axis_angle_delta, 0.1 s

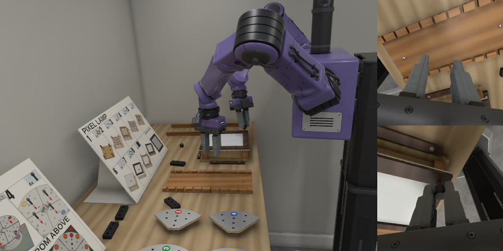R 332 -146 94, -15 19 -97, -77 -64 0, 17. L 381 220 129, 0 0 -100, 94 -34 0, 34. Base. Camera 123 1061 531, 35 -88 -33, -94 -34 -8

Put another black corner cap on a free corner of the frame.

right position: 0.0 0.0 -0.2; gripper: 0.0
left position: 0.0 0.0 0.0
